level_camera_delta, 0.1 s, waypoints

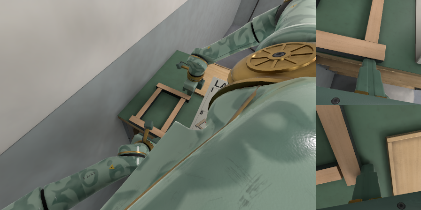R 154 587 480, 0 100 1, 53 -1 85, 0. L 0 586 244, 34 76 56, 85 0 -52, 0. Base. Head -52 54. Camera 604, 0 81 58, 100 0 0

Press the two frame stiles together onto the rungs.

R492501489500500501500 L500500502500501499500 B500500500 E503499
